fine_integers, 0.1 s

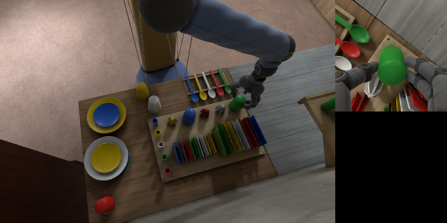R 704 178 95, 0 1 -100, 88 48 1, 47, tips 0 -35 176, 15 33 178, -15 36 178. Base. Camera 983 -315 927, -37 14 -92, 33 94 1
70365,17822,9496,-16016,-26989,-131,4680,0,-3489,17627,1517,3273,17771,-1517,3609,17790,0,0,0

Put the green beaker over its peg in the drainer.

70344,17811,9520,-16014,-26986,-125,5007,0,-3676,17634,1517,3532,17772,-1517,3871,17791,3,4,0
